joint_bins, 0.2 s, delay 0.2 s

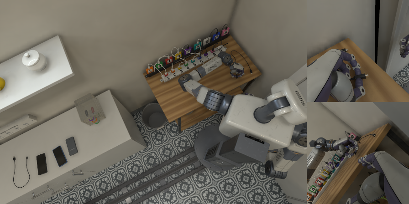R joints -33 7 -13 108 109 -43 -25, 292 12 841, -3 100 2, 100 3 1, 96, tips 15 -12 123, 21 106 124, 4 106 125, -13 107 122, -28 104 102. L joints 28 40 -40 97 83 -68 -17, 459 122 837, -36 -25 -90, -57 82 0, 0, tips 18 -34 107, 22 -52 109, 7 -45 62, -10 -42 56, -22 -42 51. Torso joints 723. Base. Camera -323 255 2256, 23 25 -94, 42 -90 -13

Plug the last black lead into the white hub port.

128 128 128 128 128 128 128 255 128 128 128 128 128 128 128 128 128 128 128 128 128 128 128 125 126 127 126 124 133 127 0 128 128 128 128 128 128 128 128 128 128 128 128 128 128 128 128 128 128 128
